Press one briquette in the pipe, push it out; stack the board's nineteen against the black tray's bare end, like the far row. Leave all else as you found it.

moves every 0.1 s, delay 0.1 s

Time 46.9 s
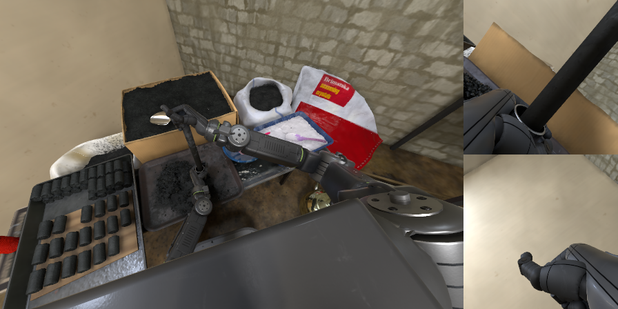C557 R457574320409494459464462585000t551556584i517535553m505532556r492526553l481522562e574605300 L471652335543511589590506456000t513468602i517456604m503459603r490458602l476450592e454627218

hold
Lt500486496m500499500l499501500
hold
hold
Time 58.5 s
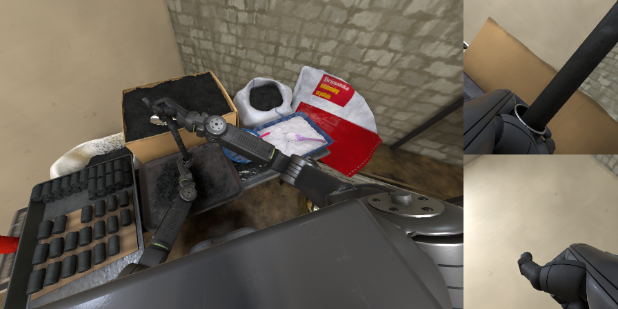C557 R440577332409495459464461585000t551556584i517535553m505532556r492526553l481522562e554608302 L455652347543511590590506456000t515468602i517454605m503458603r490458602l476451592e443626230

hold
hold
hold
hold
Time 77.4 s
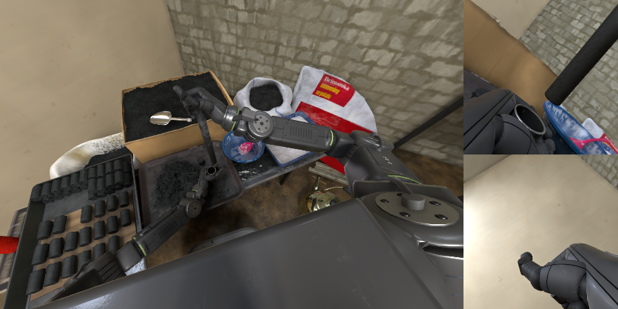C557 R470559317409494458464461585000t551556584i517535553m505532556r492526553l481522562e589586307 L488653329587510549548507413000t514468602i518455604m503458603r490459602l477451592e422620234

Ri499501499 Lt501484494i499509497m500501500l501502499
Ri501502499 Ll501501500
Ri502503500
Lt501486495
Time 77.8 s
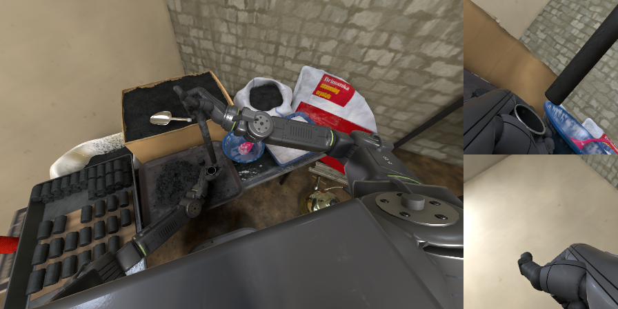C557 R470559317409494458464461585000t551556584i517534553m505532555r492526553l481522562e589586307 L488653329587510549548507413000t515467601i517455604m503458603r490459602l477451592e422620234

hold
hold
Lt501487496i500509497m500499500
hold
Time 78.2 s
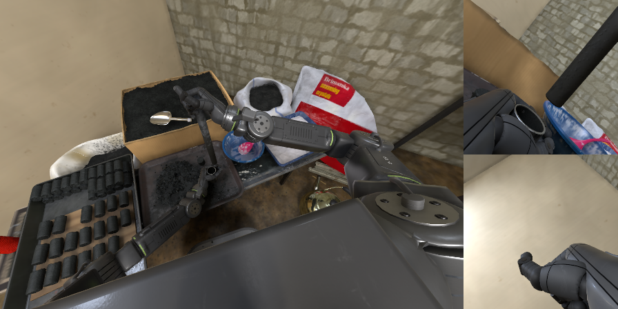C557 R470559317409494458464461585000t551556584i518535553m505532556r492526553l481522562e589586307 L488653329587510549548507413000t515467602i517455605m503458603r490459602l477450592e422620234

hold
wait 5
R500499499500500499500
hold
hold
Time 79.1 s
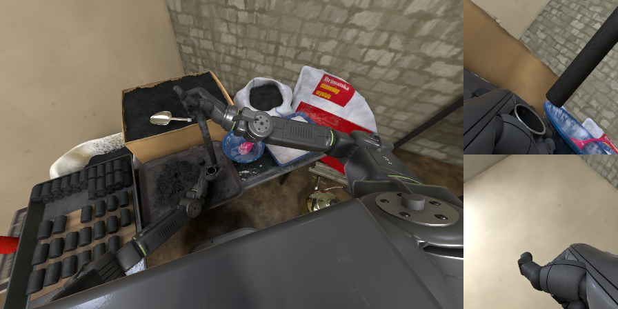C557 R470559317409494459464461585000t551556584i518535553m505532555r492526553l481522562e589586307 L488653329587510549548507413000t515468602i518454605m503458603r490459602l477450592e422620234

R500499498500500500500
hold
hold
hold
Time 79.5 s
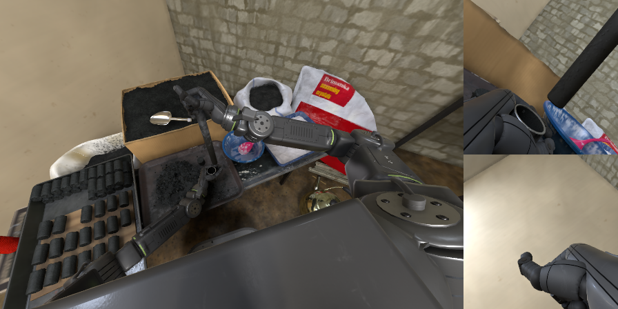C557 R470559317409494459464462585000t551556584i518535553m505532555r492526553l481522562e589586307 L488653329587510549548507413000t515468602i518454605m503458603r490459602l477450592e422620234

hold
hold
hold
hold
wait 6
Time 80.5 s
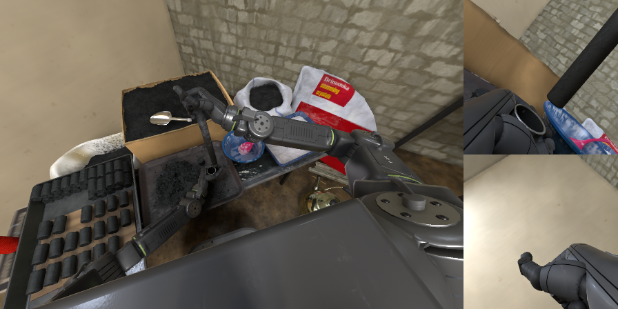C557 R470559317409494459464462585000t551556584i518535553m505532555r492526553l481522562e589586307 L488653329587510549548507413000t515468602i518454605m503458603r490459602l477450592e422620234

hold
hold
hold
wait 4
Lt502486496l502503499
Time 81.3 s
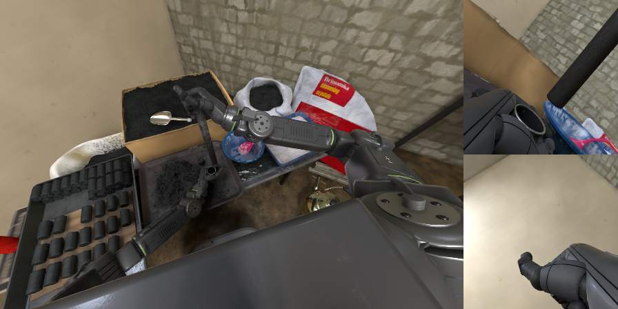C557 R470559317409494459464462585000t551556584i518535553m505532555r492526553l481522562e589586307 L488653329587510549548507413000t515468602i518454605m503458603r490459602l477450592e422620234

hold
hold
Ll501501500
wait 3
Lt502486496l501502499
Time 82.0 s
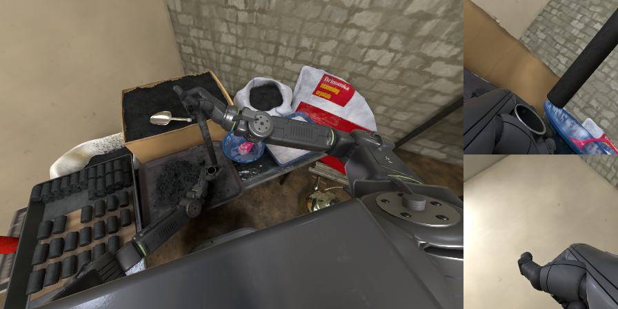C557 R470559317409494459464462585000t551556584i518535553m505532555r492526553l481522562e589586307 L488653329587510549548507413000t515468602i518454605m503458603r490458602l477450592e422620234

hold
Li499508497
Ll501500500
hold
hold
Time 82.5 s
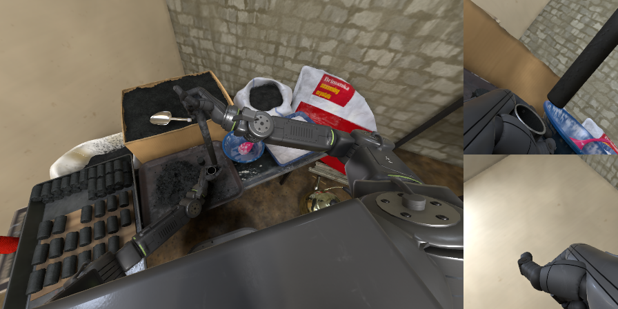C557 R470559317409494459464462585000t551556584i518535553m505532555r492526553l481522562e589586307 L488653329587510549548507413000t516468602i517455604m503458603r490458602l478451591e422620234

hold
hold
hold
hold
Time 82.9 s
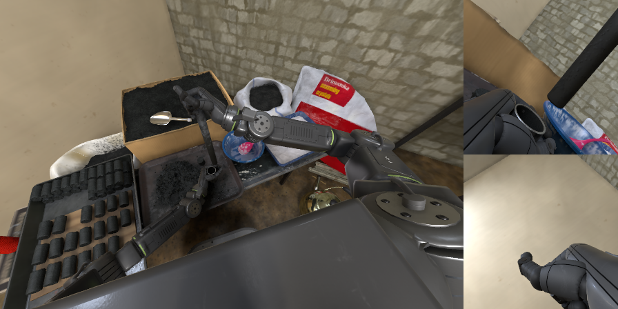C557 R470559317409494459464462585000t551556584i518535553m505532555r492526553l481522562e589586307 L488653329587510549548507413000t516468602i517454604m503458603r490458602l478450591e422620234

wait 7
Lt501486495l500501500
hold
hold
Lt501485495i500509497m500501500
hold
Ri499500500m499503497 Lt500485495
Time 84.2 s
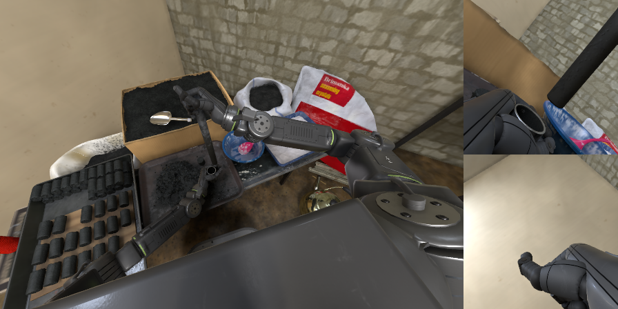C557 R470559317409494459464462585000t551556584i518535553m505532555r492526553l481522562e589586307 L488653329587510549548507413000t516467602i518455604m503458603r490458602l477450592e422620234

Rm498503497 Lt500486495i499509497
Ri498501500 Lt501487495m500499500
Rm498502496
Ri500503500 Lt501488496i499508497
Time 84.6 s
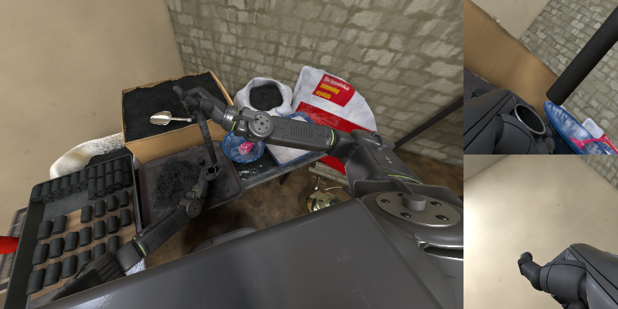C557 R470559317409494459464462585000t551556584i516534554m504532556r492526553l481522562e589586307 L488653329587510549548507413000t515467602i518454604m503458603r490458602l477450592e422620234

Rm500501495 Lt501487496i499509497
Lt501485495m500501500
hold
hold
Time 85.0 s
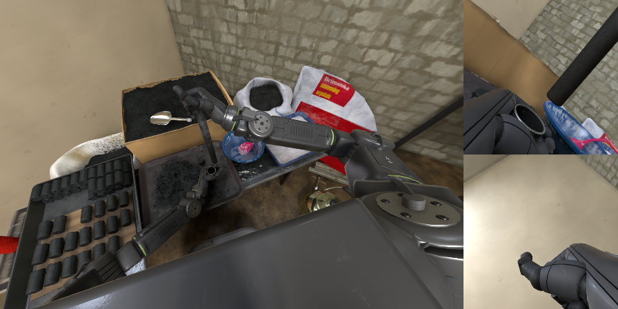C557 R470559317409494459464462585000t551556584i516535554m504532556r492526553l481522562e589586307 L488653329587510549548507413000t515467602i517454604m503458603r490458602l477450592e422620234

hold
Lt501486495
hold
Lt501487496i500508497m500499500
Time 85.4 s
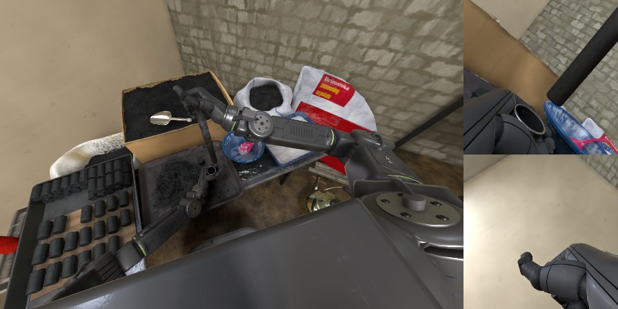C557 R470559317409494459464462585000t551556584i516535554m504532556r492526553l481522562e589586307 L488653329587510549548507413000t515468602i518455604m503458603r490458602l477450592e422620234

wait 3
Lt501485495i499508498
Lm500501500
Li499509497
hold
Lt501486495
hold
Lt501487496i500508497m500499500
hold
hold
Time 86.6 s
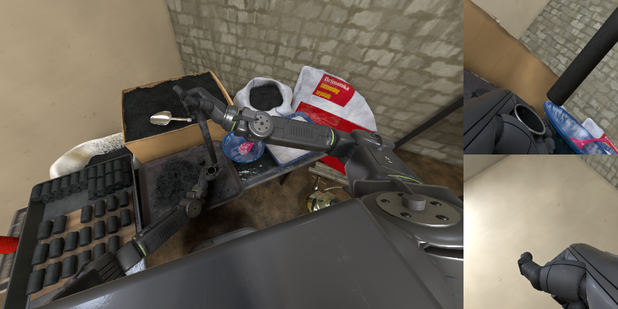C557 R470559317409494459464462585000t551556584i516535554m504532556r492526553l481522562e589586307 L488653329587510549548507413000t515468602i518455604m503458603r490458602l477450592e422620234

Lt501486496
hold
Lt502485494
hold
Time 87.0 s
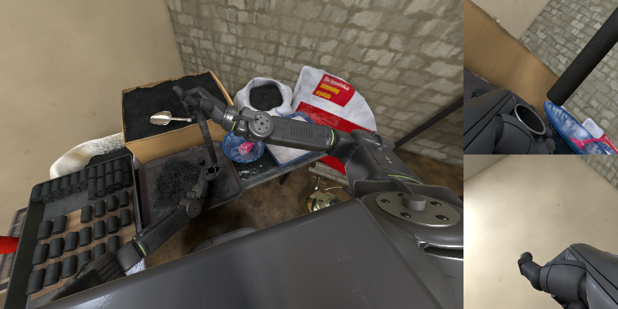C557 R470559317409494459464462585000t551556584i516535554m504532556r492526553l481522562e589586307 L488653329587510549548507413000t515468602i518455604m503458603r490458602l477450592e422620234

hold
Lt501485495i499510497m500501500l501502499
Lt501484494i499510496
hold
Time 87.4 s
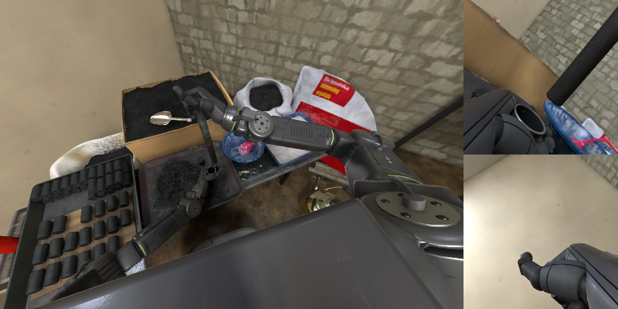C557 R470559317409494459464462585000t551556584i516535554m504532556r492526553l481522562e589586307 L488653329587510549548507413000t515467601i518455605m503458603r490458602l477451591e422620234

Lt501485495l501500500
Li499508498
hold
hold
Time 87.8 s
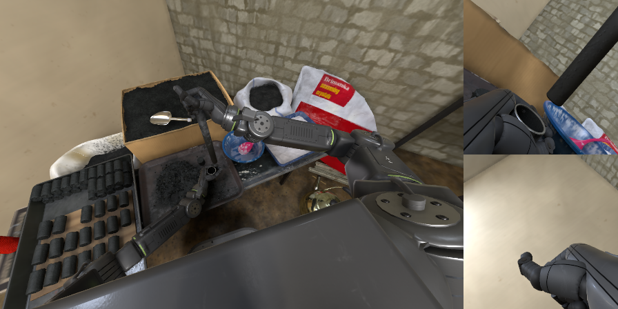C557 R470559317409494459464462585000t551556584i516535554m504532556r492526553l481522562e589586307 L488653329587510549548507413000t515467602i518455605m503459603r490458602l478450591e422620234

Lt502487496m500499500l499500500
Lt502488496i498509496
Lt502489497
Li499508497l501501500
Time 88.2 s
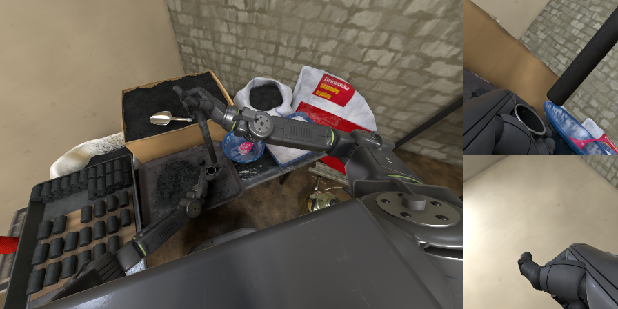C557 R470559317409494459464462585000t551556584i516535554m504532556r492526553l481522562e589586307 L488653329587510549548507413000t515468602i517455604m503458603r490458602l477450591e422620234

Lt502485495
Lt502483494i500508498m500501500
Li500509497
Lt501485495
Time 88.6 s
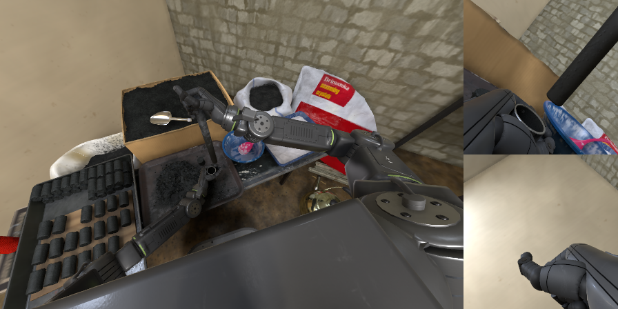C557 R470559317409494459464462585000t551556584i516535554m504532556r492526553l481522562e589586307 L488653329587510549548507413000t515467602i517454605m503458603r490458602l477450591e422620234

hold
Lt501487496
hold
Lt501488496i499508497m500499500
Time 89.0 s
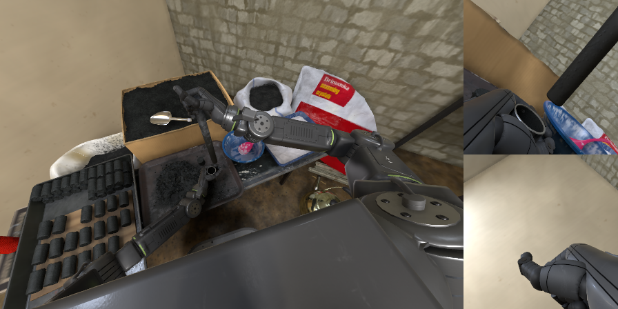C557 R470559317409494459464462585000t551556584i516535554m504532556r492526553l481522562e589586307 L488653329587510549548507413000t515468602i517455604m503459603r490458602l477450591e422620234

hold
Li500507498
Lt501486495i500508498l500501500
Lt502485495i500509497m500501500
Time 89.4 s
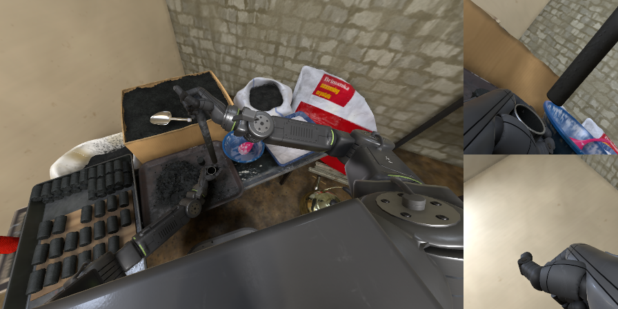C557 R470559317409494459464462585000t551556584i516535554m504532556r492526553l481522562e589586307 L488653329587510549548507413000t515467602i517454604m503458603r490458602l477450591e422620234

hold
Lt501486495
Lt501487496i500509497
hold
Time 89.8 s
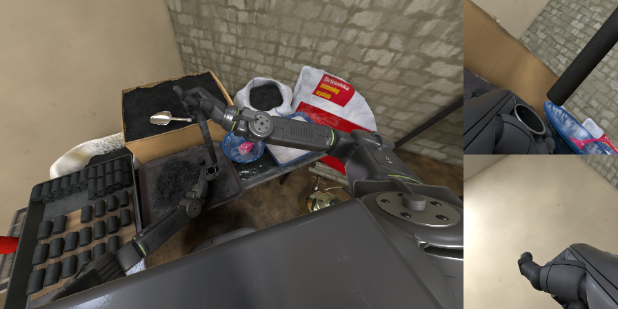C557 R470559317409494459464462585000t551556584i516535554m504532556r492526553l481522562e589586307 L488653329587510549548507413000t515467602i517454604m503459603r490458602l477450591e422620234

hold
Lt501487496i499508497m500499500
Lt501488496
hold
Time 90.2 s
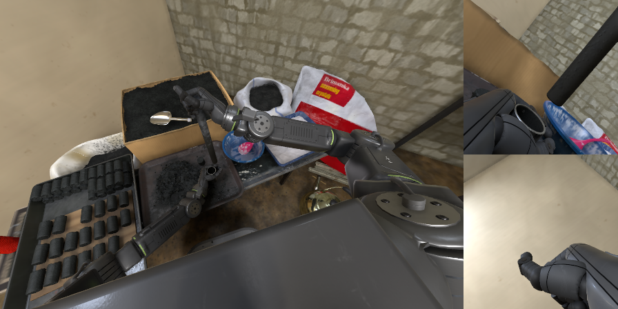C557 R470559317409494459464462585000t551556584i516535554m504532556r492526553l481522562e589586307 L488653329587510549548507413000t515468602i517455604m503458603r490458602l477450591e422620234

Lt501487496i500507498
Lt501485495i500508498
Lm500501500
Li499510497
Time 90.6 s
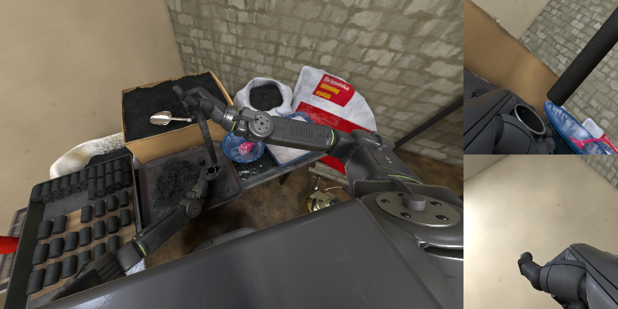C557 R470559317409494459464462585000t551556584i516535554m504532556r492526553l481522562e589586307 L488653329587510549548507413000t515467602i518454605m503458603r490458602l477450591e422620234

Lt502486495
Lt502487496i499510496m500499500
Lt501488496
Lt501489497i500508497
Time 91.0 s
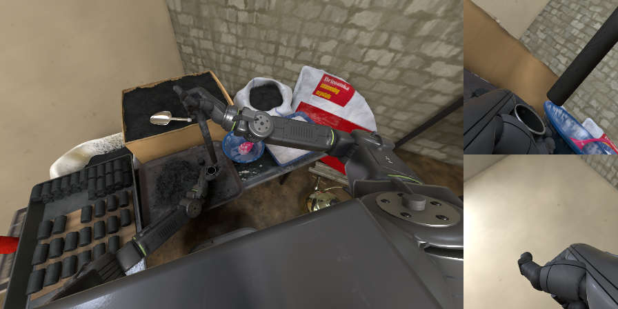C557 R470559317409494459464462585000t551556584i516535554m504532556r492526553l481522562e589586307 L488653329587510549548507413000t515467602i517454604m503458603r490458602l477450591e422620234

Lt501488496
Lt501485495i500508497m500501500
Li499509497
hold
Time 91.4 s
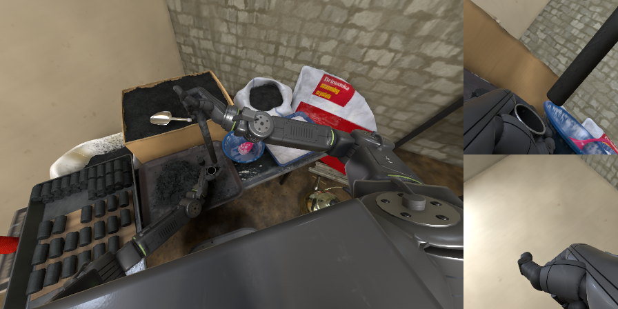C557 R470559317409494459464462585000t551556584i516535554m504532556r492526553l481522562e589586307 L488653329587510549548507413000t515467602i518455604m503458603r490458602l477450591e422620234

hold
hold
hold
Lt502487495i500509497m500499500
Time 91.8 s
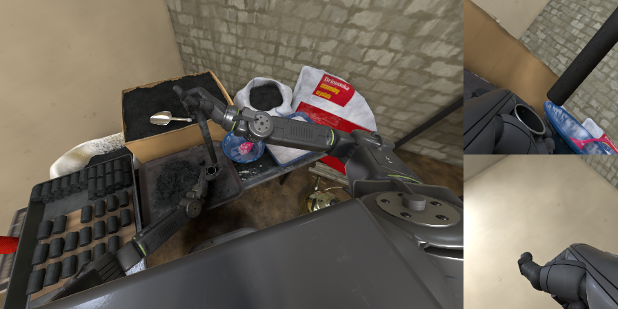C557 R470559317409494459464462585000t551556584i516535554m504532556r492526553l481522562e589586307 L488653329587510549548507413000t515467602i517454604m503459603r490458602l477450591e422620234

hold
hold
Lt501486496
Lt501485495i499510496m500501500
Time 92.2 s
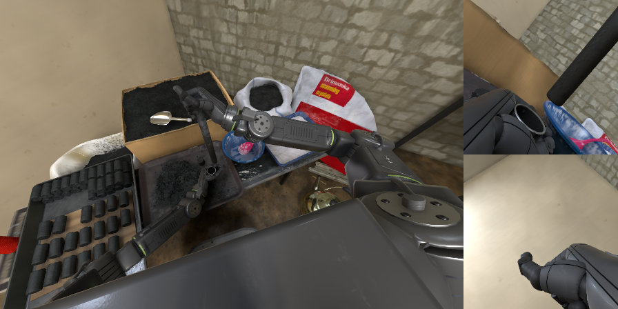C557 R470559317409494459464462585000t551556584i516535554m504532556r492526553l481522562e589586307 L488653329587510549548507413000t516467601i518455604m503458603r490458602l477450591e422620234

Lt501484494
Lt501484494i499509497
Lt501485495
hold
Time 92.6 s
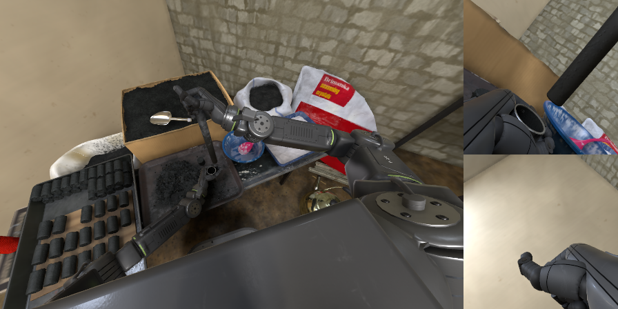C557 R470559317409494459464462585000t551556584i516535554m504532556r492526553l481522562e589586307 L488653329587510549548507413000t515467602i517454604m503459603r490458602l477450591e422620234

hold
Lt501487495i500509497
Lt501487496i500508497m500499500
Lt501488496
hold
Lt501486496
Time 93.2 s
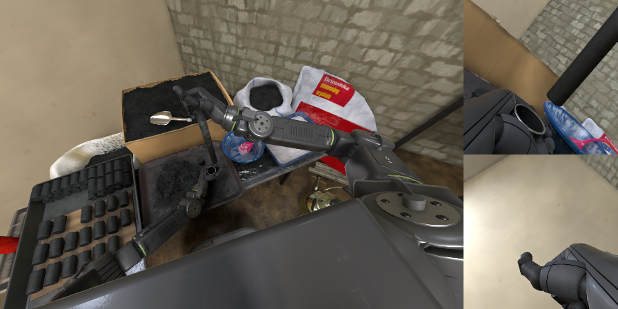C557 R470559317409494459464462585000t551556584i516535554m504532556r492526553l481522562e589586307 L488653329587510549548507413000t515467602i518455604m503458603r490458602l477450591e422620234

Lt502485495i499508497m500501500
hold
hold
hold
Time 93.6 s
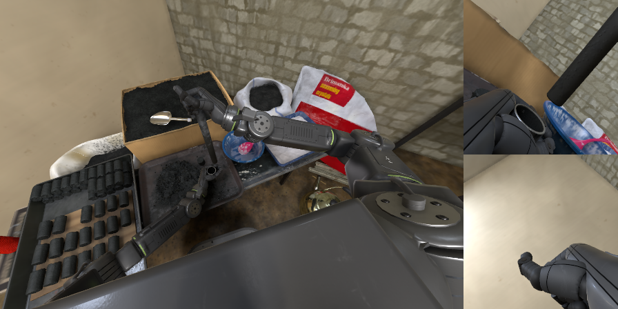C557 R470559317409494459464462585000t551556584i516535554m504532556r492526553l481522562e589586307 L488653329587510549548507413000t515467602i517455604m503458603r490458602l477450591e422620234

hold
hold
Le505503495
Lt501486495i500507498m500499500e510506490
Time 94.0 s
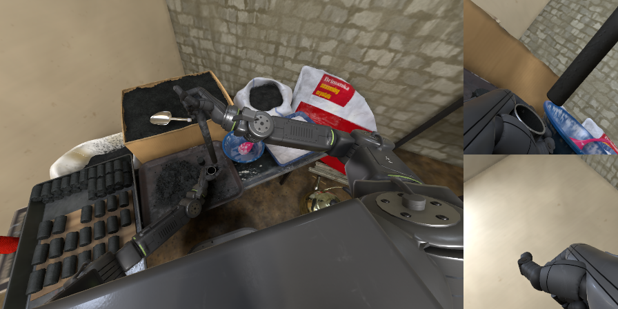C557 R470559317409494459464462585000t551556584i516535554m504532556r492526553l481522562e589586307 L488653329587510549548507413000t515467602i517455604m503459603r490458602l477450591e422620234

Le514508487
R504500492503497501500 Lt500493498i500504499e513507489
R511500480507492502500 Lt500501500i500501499m500501500l500501500
R517502470511487504500e494554459 Li500500499m500499500r500499500l500499500
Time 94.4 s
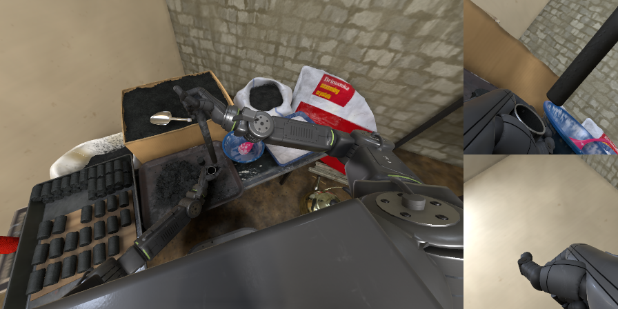C557 R470559317410494458463461584000t551556584i516535554m504532556r492526553l481522562e589587306 L489653329587510549548507413000t515467602i517454604m503458603r490458602l477450591e426622230

R521504468514485504500e488560451 Lt500501500i500499500r500498500l500498500
R523509472516484504500e484554453 Li499498500m500497500r500497500l500497500
R523513477517484504500i502501499m501503497e485539461 Lt500501500i499498500m500497500r500496500l500497500
R523517481518483504500m502503498e487526472 Lt499509501i500490500m500486501r500492500l500491500e502501499
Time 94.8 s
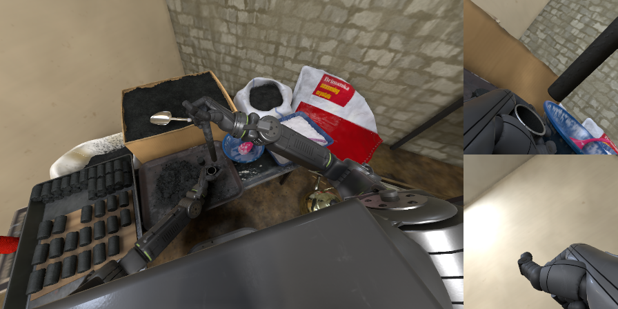C557 R477560306418498443452448571000t551556584i516535554m504532556r492526553l481522562e587604292 L488652329587510549548507413004t515471602i517452604m503457603r490457602l477448591e427623230

R521520485518483503500i502501498m502503497e490516482 Lt499519502i500481501m500481503r500482500l500489501
R520524489518483502500i501502499e493510491 L497499497t498528501i501475500m500479502r500479500l499482500
R519529491518484502500i500502499m500502495e495505497 L490496494t499523500i501480500m500480501r500478500l500483499
R519536493519484501500i498502500m499501494l499500499 L480490488t499518500i501484500m500482501r500478500l501485497
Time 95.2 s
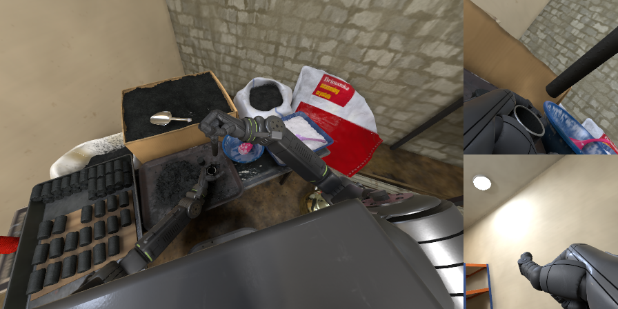C557 R486569300432510427442432545000t551556584i519535553m506533556r492526553l481522562e583612283 L488652329587510549548507413049t513494604i517429605m503435605r490436603l476431592e426623228

R519543493520484500500 L469481483t500508500m500485500l501491497
R518550494520485499500i499500501m499502498 L461473478500500502500t500502500r500491499l500494497
R518556493520486498500m498503497e504495504 L456466477498501505500
R517560492520487498500i500500501e512487510 L456467478496501509500m500499500l500498499
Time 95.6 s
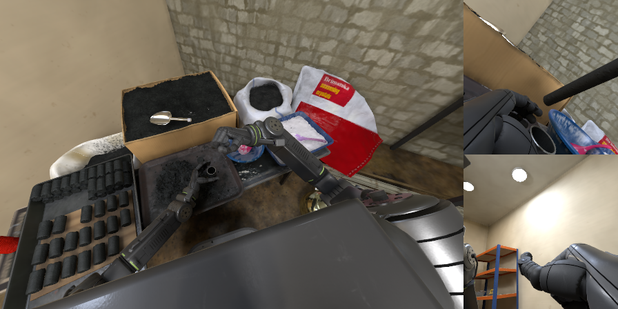C557 R492583298444524421437425522000t551556584i517535553m505532556r492526553l480522561e583613283 L479647324587511549548507413075t513505604i518418605m503418605r489418602l477419589e419621221

R517562490519487497500i500501501e518480515 L459473481494502514500
R517562488519488497500i500502501m499502496e519478518 L463482484492503518500
R518562486519489497500i501503500m500501495e518478517 L466488487491503521500
R517561484519491497500e515479516 L468492489490503521500
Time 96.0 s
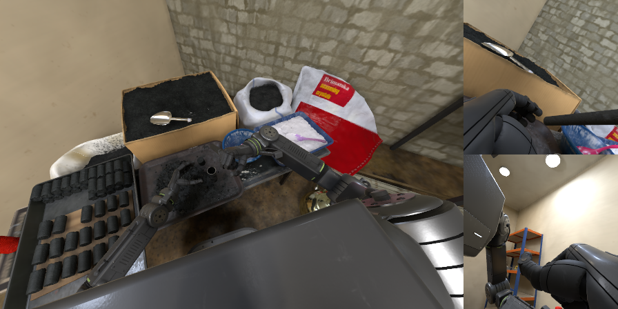C557 R498605295457542420434425496000t551556584i517535554m504532556r492526554l480522561e588608286 L464638317585527546545507411075t513504604i518417605m503417605r489417602l477417588e413617207

R517561484519491496500e512480515 L470494490490502521500
R516561485520492496500i499500499m501502497e508481515 L471495491490502521500
R516561486520492496500i499500498m501502496e504487512 L472495491490502521500
R515561488521492495500i498500498m501502496e501491510 L472496491490502521500
